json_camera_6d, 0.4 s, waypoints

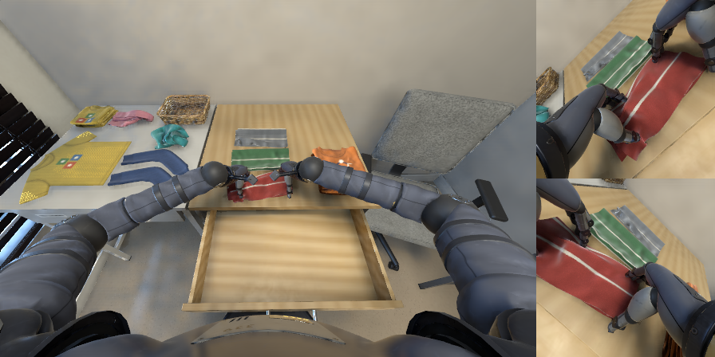R 66 19 732, -9 63 77, -25 -77 59, 96, tips 15 -10 124, 21 102 125, 4 104 125, -13 104 121, -28 101 104. L -94 33 721, 8 63 77, -22 77 -60, 74, tips 15 -8 127, 21 -93 127, 4 -101 126, -12 -98 122, -28 -99 105. Base. Head 0 52. Camera 1406, 0 -62 -79
{"right": {"position": [0.066, 0.019, 0.732], "rotation": [-0.963, 0.146, -0.225, -0.254, -0.766, 0.591], "gripper": 0.096, "thumb": [0.015, -0.010, 0.124], "index": [0.021, 0.102, 0.125], "middle": [0.004, 0.104, 0.125], "ring": [-0.013, 0.104, 0.121], "little": [-0.028, 0.101, 0.104]}, "left": {"position": [-0.094, 0.033, 0.721], "rotation": [0.971, 0.123, -0.203, -0.223, 0.769, -0.599], "gripper": 0.074, "thumb": [0.015, -0.008, 0.127], "index": [0.021, -0.093, 0.127], "middle": [0.004, -0.101, 0.126], "ring": [-0.012, -0.098, 0.122], "little": [-0.028, -0.099, 0.105]}, "base": [0.000, 0.000, 0.000], "head": [0.001, 0.909]}

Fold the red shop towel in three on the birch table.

{"right": {"position": [0.067, 0.025, 0.729], "rotation": [-0.963, 0.145, -0.226, -0.254, -0.763, 0.595], "gripper": 0.096, "thumb": [0.015, -0.011, 0.123], "index": [0.021, 0.103, 0.125], "middle": [0.004, 0.100, 0.126], "ring": [-0.013, 0.105, 0.121], "little": [-0.028, 0.103, 0.103]}, "left": {"position": [-0.095, 0.037, 0.720], "rotation": [0.971, 0.123, -0.203, -0.223, 0.769, -0.600], "gripper": 0.079, "thumb": [0.015, -0.003, 0.125], "index": [0.021, -0.094, 0.126], "middle": [0.004, -0.101, 0.126], "ring": [-0.012, -0.094, 0.122], "little": [-0.028, -0.096, 0.106]}, "base": [0.000, 0.000, 0.000], "head": [-0.001, 0.908]}
